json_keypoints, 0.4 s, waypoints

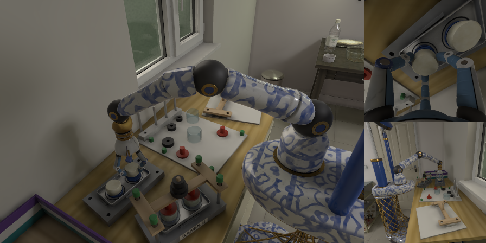R 606 231 83, -3 5 -100, 97 25 -1, 51, tips 0 -33 147, 29 17 146, -28 16 147. Base. Camera 103 690 744, 41 -71 -58, -88 -47 -5
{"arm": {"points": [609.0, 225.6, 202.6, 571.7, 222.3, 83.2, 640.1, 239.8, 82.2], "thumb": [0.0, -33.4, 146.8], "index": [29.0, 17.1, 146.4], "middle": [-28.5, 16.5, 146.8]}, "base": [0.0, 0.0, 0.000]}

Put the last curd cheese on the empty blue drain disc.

{"arm": {"points": [609.5, 224.6, 189.3, 579.5, 223.4, 69.8, 633.5, 237.3, 69.1], "thumb": [0.0, -28.6, 145.5], "index": [23.4, 13.6, 145.3], "middle": [-22.0, 12.0, 144.9]}, "base": [0.5, 0.3, -0.001]}
